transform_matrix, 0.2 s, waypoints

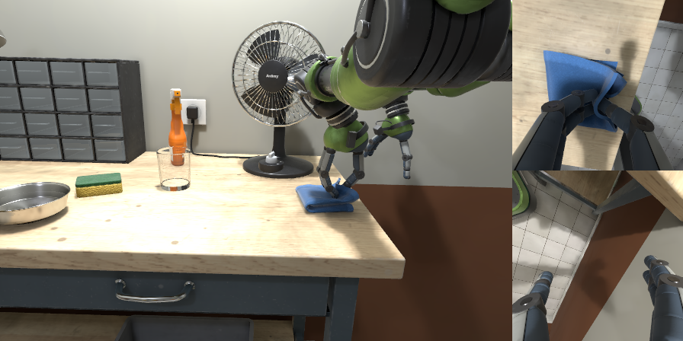R 492 -503 921, 19 -11 -98, 95 -22 21, 126, tips 0 -75 146, 12 74 147, -12 74 147. L 435 -146 937, 3 4 -100, -67 -74 -5, 0, tips 0 6 145, 12 -8 146, -12 -8 146. Camera 83 448 1180, 68 -67 -29, -69 -72 2
right matrix: 0.235 0.953 0.191 0.492 0.970 -0.216 -0.113 -0.503 -0.067 0.212 -0.975 0.921; gripper: 0.126; thumb: 0.000 -0.075 0.146; index: 0.012 0.074 0.147; middle: -0.012 0.074 0.147
left matrix: 0.740 -0.672 0.033 0.435 -0.673 -0.739 0.036 -0.146 0.000 -0.049 -0.999 0.937; gripper: 0.000; thumb: 0.000 0.006 0.145; index: 0.012 -0.008 0.146; middle: -0.012 -0.008 0.146

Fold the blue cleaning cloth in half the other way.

left matrix: 0.740 -0.672 0.033 0.427 -0.673 -0.739 0.036 -0.157 0.000 -0.049 -0.999 0.938; gripper: 0.049; thumb: 0.000 0.036 0.145; index: 0.012 -0.035 0.146; middle: -0.012 -0.038 0.146
